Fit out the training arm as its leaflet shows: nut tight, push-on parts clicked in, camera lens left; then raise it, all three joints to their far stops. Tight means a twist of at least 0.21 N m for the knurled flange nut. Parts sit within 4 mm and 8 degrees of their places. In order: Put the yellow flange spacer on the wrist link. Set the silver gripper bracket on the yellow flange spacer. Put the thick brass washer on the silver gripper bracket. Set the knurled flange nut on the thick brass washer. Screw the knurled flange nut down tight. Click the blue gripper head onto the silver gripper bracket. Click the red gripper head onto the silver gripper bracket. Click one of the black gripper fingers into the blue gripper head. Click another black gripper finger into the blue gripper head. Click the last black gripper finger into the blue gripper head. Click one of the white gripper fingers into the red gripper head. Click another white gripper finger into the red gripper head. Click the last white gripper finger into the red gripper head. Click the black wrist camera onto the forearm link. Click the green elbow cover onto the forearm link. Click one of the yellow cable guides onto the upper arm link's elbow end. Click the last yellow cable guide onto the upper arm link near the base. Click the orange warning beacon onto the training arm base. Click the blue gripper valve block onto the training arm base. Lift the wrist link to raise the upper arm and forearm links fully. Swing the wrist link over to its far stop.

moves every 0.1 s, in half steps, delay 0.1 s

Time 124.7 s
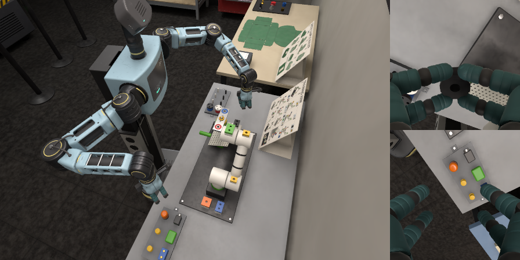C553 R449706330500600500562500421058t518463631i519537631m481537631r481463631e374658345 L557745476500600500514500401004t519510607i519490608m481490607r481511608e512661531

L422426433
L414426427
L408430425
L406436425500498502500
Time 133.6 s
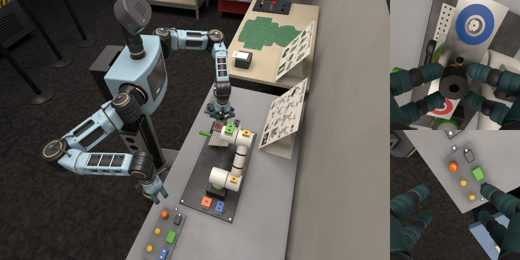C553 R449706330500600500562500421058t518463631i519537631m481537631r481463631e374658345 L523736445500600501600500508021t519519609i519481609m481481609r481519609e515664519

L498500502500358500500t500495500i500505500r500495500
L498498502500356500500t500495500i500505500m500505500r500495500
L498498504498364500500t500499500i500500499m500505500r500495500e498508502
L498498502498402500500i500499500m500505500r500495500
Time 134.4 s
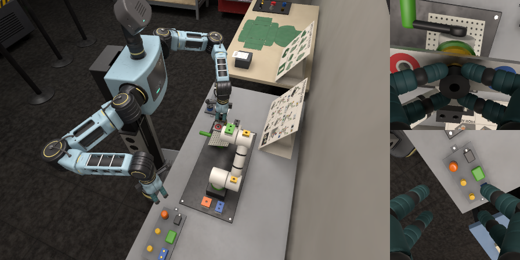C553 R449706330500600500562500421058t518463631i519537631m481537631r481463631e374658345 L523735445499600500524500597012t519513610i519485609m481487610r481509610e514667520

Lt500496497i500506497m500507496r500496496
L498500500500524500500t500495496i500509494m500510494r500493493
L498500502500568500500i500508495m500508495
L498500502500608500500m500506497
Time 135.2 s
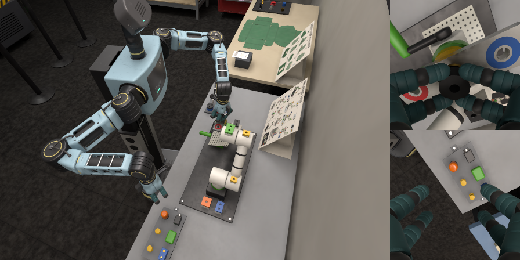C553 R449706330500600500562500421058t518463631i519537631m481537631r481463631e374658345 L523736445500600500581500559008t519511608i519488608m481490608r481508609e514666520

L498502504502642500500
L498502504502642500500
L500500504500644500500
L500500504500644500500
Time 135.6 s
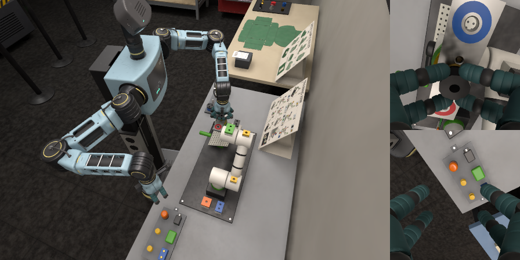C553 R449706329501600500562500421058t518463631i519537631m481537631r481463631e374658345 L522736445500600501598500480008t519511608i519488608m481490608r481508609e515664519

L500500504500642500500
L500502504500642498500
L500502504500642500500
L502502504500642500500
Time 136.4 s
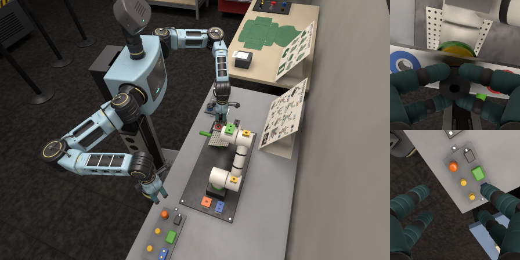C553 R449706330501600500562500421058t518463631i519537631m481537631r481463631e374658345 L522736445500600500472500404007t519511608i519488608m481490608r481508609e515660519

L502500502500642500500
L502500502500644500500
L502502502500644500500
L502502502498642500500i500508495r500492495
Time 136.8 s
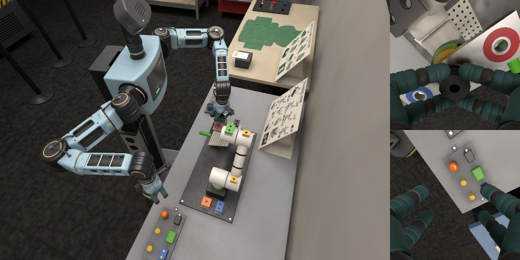C553 R449706330501600500562500421058t518463631i519537631m481537631r481463631e374658345 L522736446500600500410500456007t519511608i519488608m481490608r481508609e516659519

L502502502500642500500
L500500502500642500500
L500500502500642500500
L500500500500642500500
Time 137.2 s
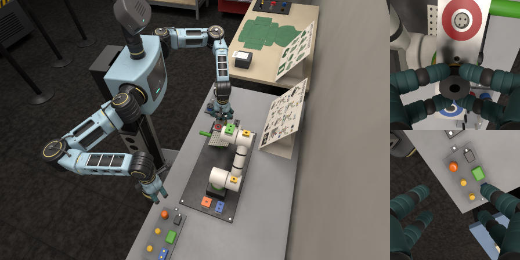C553 R449706330501600500562500421058t518463631i519537631m481537631r481463631e374658345 L522736446499600500407500537007t519511608i519488608m481491608r481508609e516658518

L500502500500642500500
L500502502500618500500
L500502502500574500500
hold
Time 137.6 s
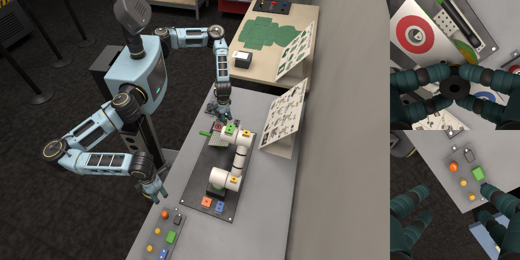C553 R449706330501600500562500421058t518463631i519537631m481537631r481463631e374658345 L523736446499600500461499592007t519511608i519488608m481491608r481508609e516657518

hold
hold
hold
L498500502500496500500t500497498i500506496m500505497r500494496
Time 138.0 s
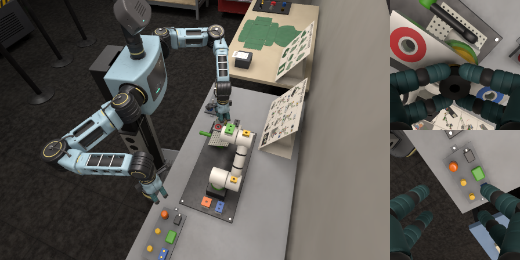C553 R449706330501600500562500421058t518463631i519537631m481537631r481463631e374658345 L523736445499600501475499597007t519511608i519488608m481491608r481508609e516657518

L498500502500486500500t500499499i500502499m500502499r500498499
L498500502498448500500t500501500i500499500m500499500r500501500
L498500502498406500500t500503500i500497500m500497500r500503500
L498500502498374500500t500505500i500495500m500495500r500505500
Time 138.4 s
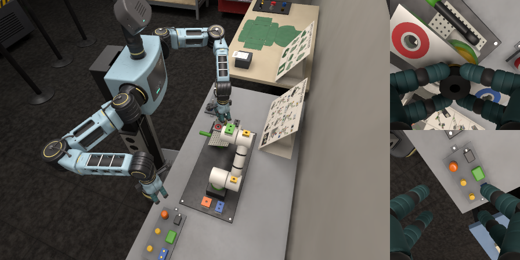C553 R449706330500600500562500421058t518463631i519537631m481537631r481463631e374658345 L523736445500600500460500592010t519512608i519487608m481490608r481509609e516657518

L498500502500362500500t500507500i500493500m500491500r500511500
L498498502500358500500t500507501i500492501m500491501r500512500
L498498502500358500500t500503501i500498501m500495501r500511500
L498498502498358500500r500503500
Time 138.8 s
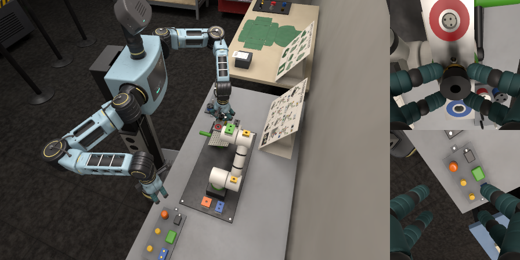C553 R449706330500600500562500421058t518463631i519537631m481537631r481463631e374658345 L523736445499600500407499536024t519520609i519480609m481481609r481519609e516659518

L498500502498358500500t500499500m500501500r500499500e498508506
L500500504498358500500t500499500m500501500r500497500
L500498502500358500500
L498498502500360500500
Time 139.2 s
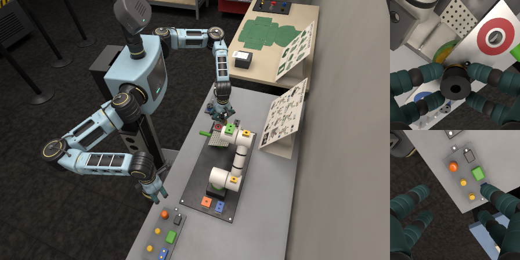C553 R449706330501600500562500421058t518463631i519537631m481537631r481463631e374657345 L523736445500600499406499465022t519519609i519481609m481481609r481520609e515660519

L498498502500360500500
L498500502500358500500e500504500
L498500502500358500500
L498500502500358500500
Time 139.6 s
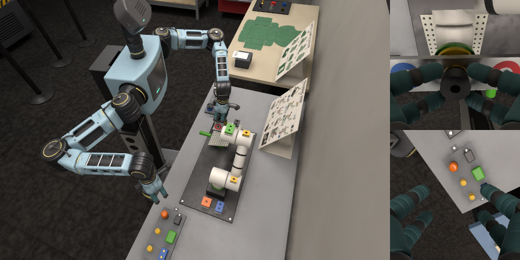C553 R449706330500600500562500421058t518463631i519537631m481537631r481463631e374657345 L523736445500600500471500404022t519519609i519481609m481482609r481519609e515662520

L498498502500358500500
L500498504500358500500
L500498504500358500500
L498498502500360500500
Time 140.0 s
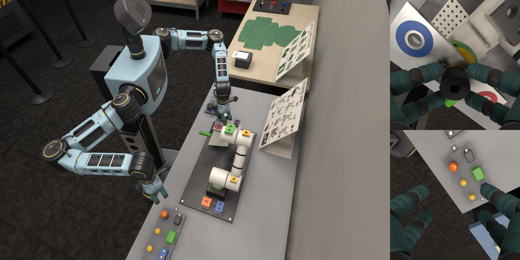C553 R449706330500600500562500421058t518463631i519537631m481537631r481463631e374658345 L523736445500600500551500414022t519519609i519481609m481482609r481519609e515664520

L498500502500360500500
L498500502500358500500
L498500502500358500500
L500500502500358500500
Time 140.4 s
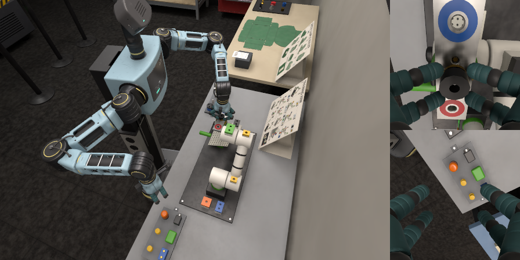C553 R449706330500600500562500421058t518463631i519537631m481537631r481463631e374658345 L522736445500600500598500478022t519519609i519481609m481482609r481519609e514667520

L500500502500358500500t500495500i500505500m500505500r500495500
L498500502500358500500e496514502
L498498502500358500500t500495500i500505500m500505500r500495500
L498498502500360500500t500495500i500505500m500505500r500495500
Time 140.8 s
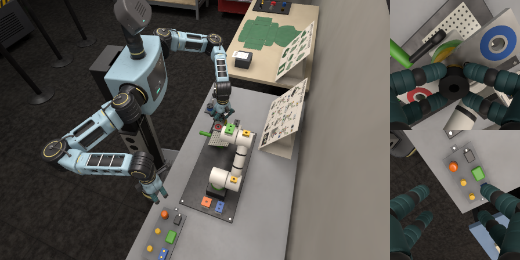C553 R449706330500600500562500421058t518463631i519537631m481537631r481463631e374658345 L523736445500600501582500557014t519515609i519485609m481485609r481515609e513670520

L500498502500366500500t500495500i500500499m500505500r500495500
L500500502500404500500t500500499i500499500m500500499r500495500
L500500502t500499499i500502499m500501499r500499499
Lt500497497i500506497m500504496r500497497
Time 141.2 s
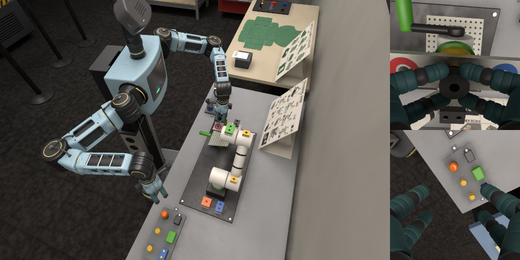C553 R449706330501600500562500421058t518463631i519537631m481537631r481463631e374658345 L523736445499600501527499596010t519512609i519486609m481487609r481511609e512673520

Lt500495497i500508496m500507496r500496496
Lm500507496r500495496
Li500507496
L500498502498524500500t500495497i500507495m500506496r500494496
L500498502500568500500
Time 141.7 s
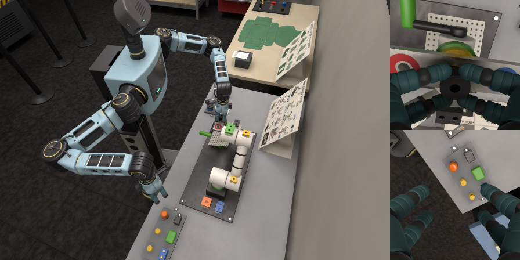C553 R449706330500600500562500421058t518463631i519537631m481537631r481463631e374658345 L522736445499600501523499597006t519511608i519489608m481490608r481510608e512673520

L500498504500608500500i500508495r500493496
L500498502500632500500t500495497
L500498502500640500500e508474496
L500498502500642500500
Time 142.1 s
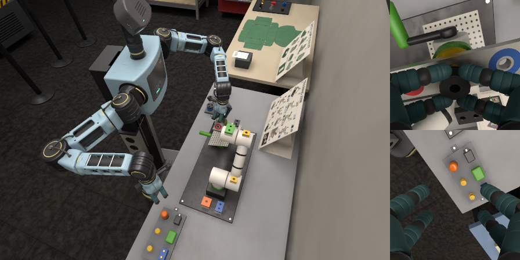C553 R449706330501600500562500421058t518463631i519537631m481537631r481463631e374658345 L522736445500600501559499581006t519511608i519489608m481490608r481509608e513671520

L500498502500644500500
L500498504500644500500
L500498504500642500500
L500498504500642500500
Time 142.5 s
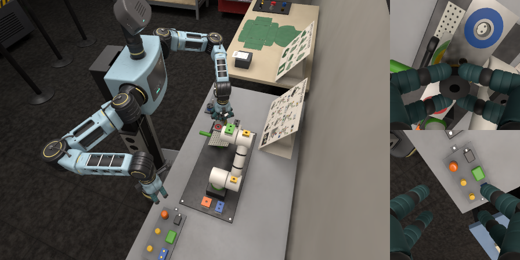C553 R449706330500600500562500421058t518463631i519537631m481537631r481463631e374658345 L522736445500600501600500501006t519510608i519489608m481490608r481509608e514668520

L500498504500642500500
L500498504500642498500
L500498504500642498500
L500498504500642500500
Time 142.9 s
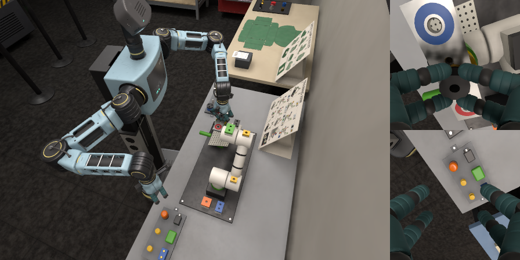C553 R449706330501600500562500421058t518463631i519537631m481537631r481463631e374658345 L522736445500600501569500427005t519510608i519489609m481490608r481509608e514665520

L500498504500642500500
L500498504500642500500e504478496
L500498504498642500500i500509494m500506497r500494496
L500498504500642500500
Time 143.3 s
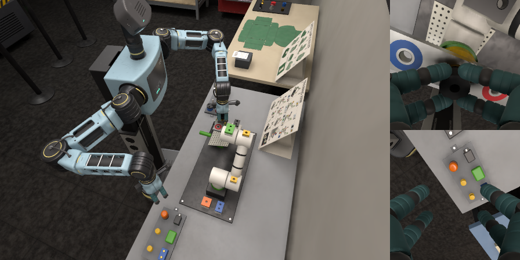C553 R449706330501600500562500421058t518463631i519537631m481537631r481463631e374658345 L522736445501600500493500400005t519510608i519489609m481490608r481509608e515663520

L500498502500642500500
L500498502500642500500
L500500502500642500500
L500500502500642500500
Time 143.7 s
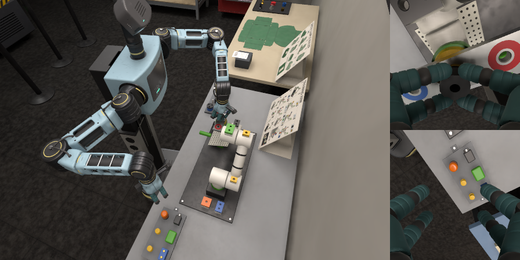C553 R449706330500600500562500421058t518463631i519537631m481537631r481463631e374658345 L522736445500600500422500437005t519511609i519489609m481490608r481509608e515661519

L500500502500642500500
L500500502500642500500
L500500502500642500500
L500500502500642500500
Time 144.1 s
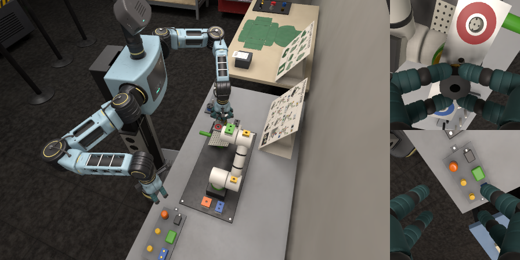C553 R449706330501600500562500421058t518463631i519537631m481537631r481463631e374658345 L522736445500600500401500514005t519511609i519489609m481490608r481509608e516659519

L500500502500642500500
L500500502500642500500
L500500502500618500500
L500500502500574500500i500509493
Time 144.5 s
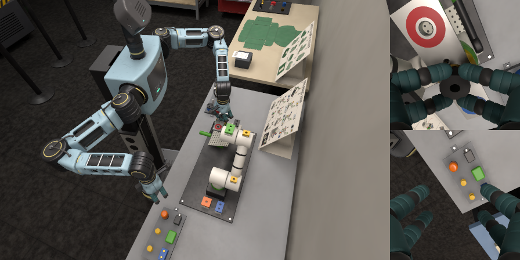C553 R449706330500600500562500421058t518463631i519537631m481537631r481463631e374658345 L522736445500600500443500582005t519511608i519489609m481490608r481509608e516658518

hold
hold
hold
hold
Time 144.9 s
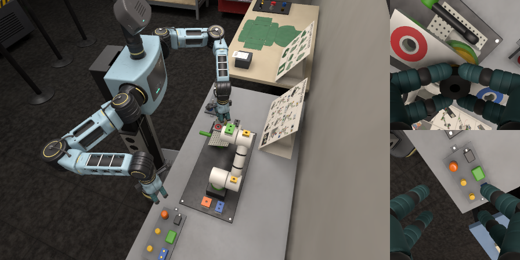C553 R449706330501600500562500421058t518463631i519537631m481537631r481463631e374658345 L522736445500600500473500596005t519511608i519489609m481490608r481509608e516658518

L500498502500496502500t500496498i500507495m500504498r500496497
L500498502500484502500t500499499i500502498m500501499r500498499
L500498502500446500500t500501500i500499500m500499500r500501500
L500498502500406500500t500503500i500497500m500497500r500503500e500500500
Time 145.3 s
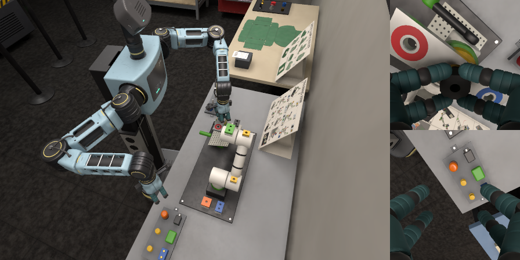C553 R449706330500600500562500421058t518463631i519537631m481537631r481463631e374658345 L522736445499600500468499595006t519511609i519489609m481490609r481510608e516658518

L498500502500376500500t500505500i500495500m500495500r500505500
L498500502500362500500t500507500i500492500m500492500r500508500
L498500504498358500500t500507500i500492500m500492500r500509500
L498498504498358500500t500504500i500496500m500495500r500508500
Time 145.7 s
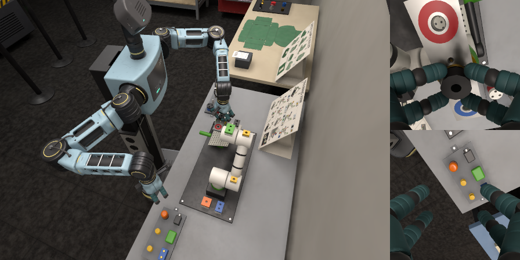C553 R449706330500600500562500421058t518463631i519537631m481537631r481463631e374657345 L523736445499600500421499562016t519516609i519485609m481486609r481514608e516658518

L498498504498358500500t500501500i500499500m500498500r500503500
L498498502500358500500t500499500i500501500r500499500e500504500
L498500502500360500500
L498498502500360500500t500499500
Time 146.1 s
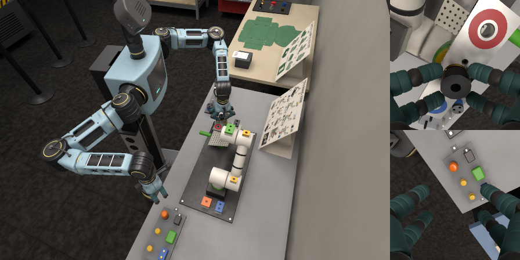C553 R449706330501600500562500421058t518463631i519537631m481537631r481463631e374658345 L523736445500600499404500474023t519520609i519481609m481481609r481520609e515660519

L498498502500360500500
L498498502500358500500
L498500502500358500500
L498500502500358500500
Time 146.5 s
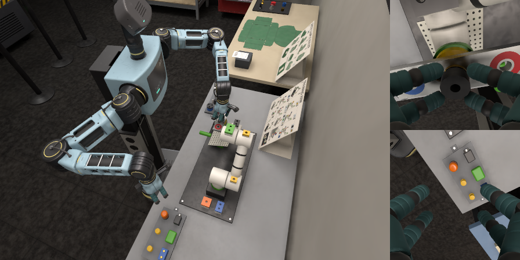C553 R449706330500600500562500421058t518463631i519537631m481537631r481463631e374658345 L523736445500600500444500417022t519519609i519481609m481481609r481519609e515661519

L498500502498360500500
L500498502500360498500
L498500504500360500500
L500498502500358500500e498510498
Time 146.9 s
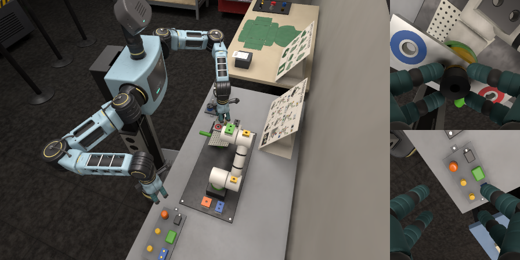C553 R449706330500600500562500421058t518463631i519537631m481537631r481463631e374658345 L523736445501600500533500405022t519519609i519481609m481481609r481518609e515664520

L498500502500358500500
L500498502500358500500
L498500502500360500500
L498500502500360500500
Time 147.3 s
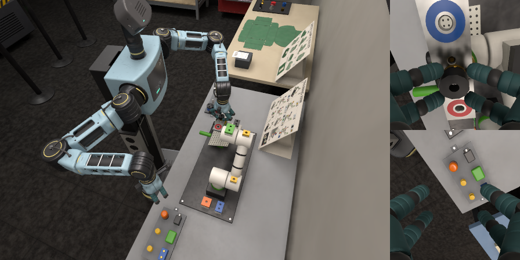C553 R449706330500600500562500421058t518463631i519537631m481537631r481463631e374658345 L523736445500600500592500460022t519519609i519481609m481481609r481518609e514666520

L498500504500360500500
L498498502500360500500t500495500i500505500m500505500r500496500
L500498502500358500500e496514502
L500498502500358500500t500495500i500505500r500496500
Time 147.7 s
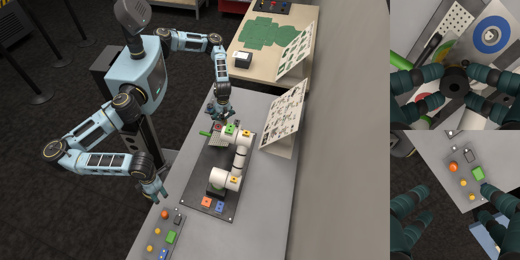C553 R449706330500600500562500421058t518463631i519537631m481537631r481463631e374658345 L523736445500600501592500539018t519517609i519483609m481483609r481517609e513669520

L498500502498358500500t500495500i500505500m500505500r500496500
L498500502498366500500t500495500i500499500m500505500r500496500
L500500502500406500500t500501500r500496501
L500500502500448500500t500501500i500498500m500499500r500498501
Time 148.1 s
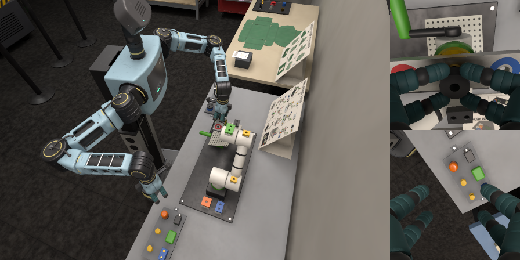C553 R449706330501600500562500421058t518463631i519537631m481537631r481463631e374658345 L522736445500600500544500590009t519512610i519487609m481487609r481513608e513672521

Lt500498498i500505498m500503498r500498499
Lt500494496i500509496m500505496r500496496
Lt500492495i500511494m500509494r500493494
Lm500507495r500494495
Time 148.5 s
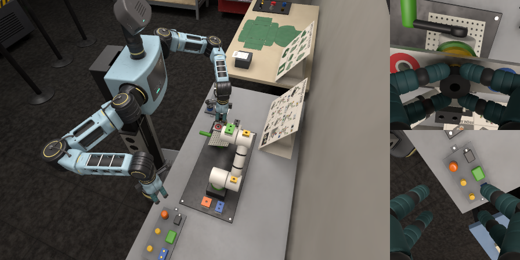C553 R449706330500600500562500421058t518463631i519537631m481537631r481463631e374658345 L522736445500600501522500597009t519512609i519487609m481489608r481511608e512673521

L500498502500526500500t500494497r500494496
L500498502500570500500m500506496
L500498502500608500500t500495497e508476496
L500498502500632500500
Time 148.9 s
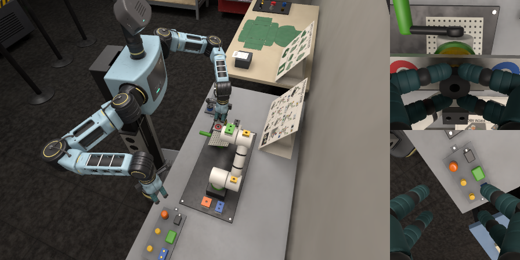C553 R449706330501600500562500421058t518463631i519537631m481537631r481463631e374658345 L522736445500600501543500590005t519510608i519489608m481490608r481510607e512673521

L500498502500640500500
L500498502500642500500
L500498502500642500500
L500498502500644500500
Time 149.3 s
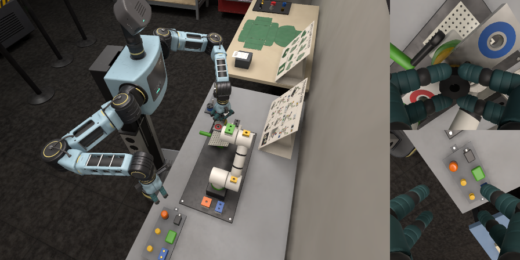C553 R449706330500600500562500421058t518463631i519537631m481537631r481463631e374658345 L522736445500600501595500532005t519510608i519489608m481490608r481509607e514669520

L500498502500642498500
L500498502500642498500
L500498504500642500500
L500498504500642500500
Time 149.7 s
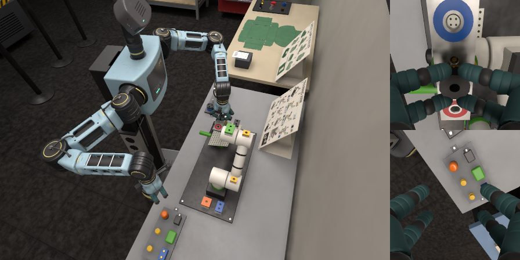C553 R449706330501600500562500421058t518463631i519537631m481537631r481463631e374658345 L522736445501600501588500452005t519510608i519489608m481490608r481509607e514666520

L500498504500642500500
L500498504500642500500
L500498504500642500500e504480498
L500498502500642500500
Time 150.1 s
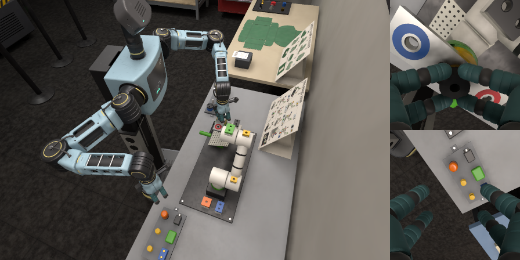C553 R449706330500600500562500421058t518463631i519537631m481537631r481463631e374658345 L522736445501600500524500403005t519510608i519489608m481490608r481509607e515664520

L500498502498642500500
L500498502498642500500
L500498502500642500500
L500498502500642500500
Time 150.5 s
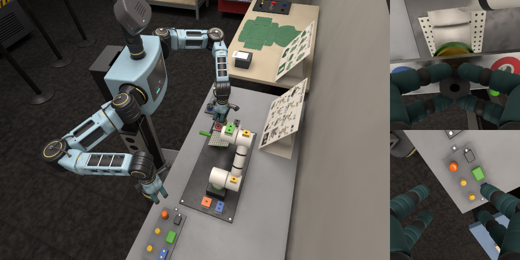C553 R449706330500600500562500421058t518463631i519537631m481537631r481463631e374658345 L522736445500600499445500416005t519510608i519489608m481490608r481510607e515662520

L500498502500644500500
L500498502500644500500
L500498502500642500500
L500498502500642500500
